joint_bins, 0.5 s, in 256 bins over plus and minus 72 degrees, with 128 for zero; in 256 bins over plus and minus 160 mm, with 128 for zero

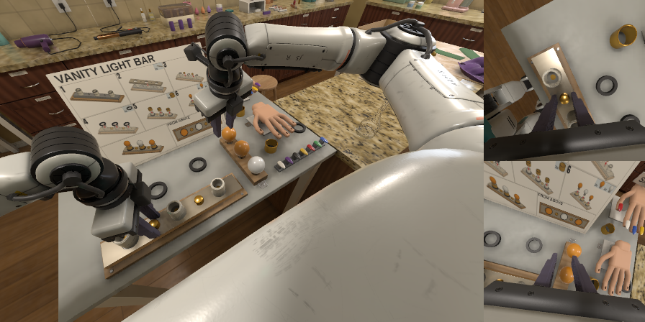R joints 92 47 -84 113 -106 92 55, 497 -204 989, 33 -7 -94, 17 -98 13, 37. L joints 80 28 -85 115 -98 94 161, 368 68 904, 0 -1 -100, 96 -27 1, 36. Torso joints 368. Base. Head -32 52. Camera 134 -40 1330, 53 -33 -78, -53 -85 0

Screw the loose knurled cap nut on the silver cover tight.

128 128 128 128 128 128 128 73 128 128 128 127 128 129 135 25 128 128 128 128 128 128
